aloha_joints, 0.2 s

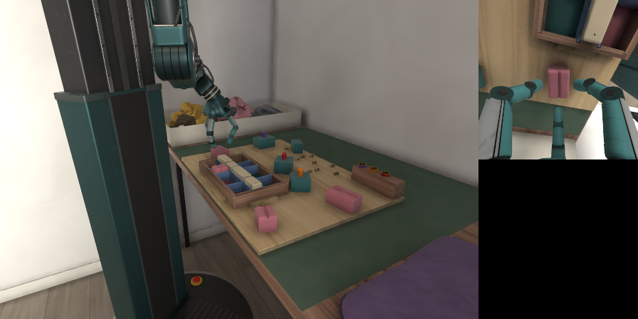R joints -119 1 86 -40 -82 -94, -8 304 77, 0 0 -100, -80 -60 0, 58, tips 0 -37 152, 32 18 153, -32 19 152. Torso joints 825. Base. Camera 488 -470 374, -44 82 -37, 89 46 -2
[-2.073, 0.014, 1.498, -0.694, -1.435, -1.637, 0.39, 0.000, -0.037, 0.152, 0.032, 0.018, 0.153, -0.032, 0.019, 0.152, 0.825, 0.000, 0.000, 0.000]

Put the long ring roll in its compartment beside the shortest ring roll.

[-2.075, 0.019, 1.457, -0.698, -1.410, -1.613, 0.39, 0.000, -0.038, 0.153, 0.033, 0.018, 0.153, -0.033, 0.019, 0.152, 0.825, 0.000, 0.000, 0.000]
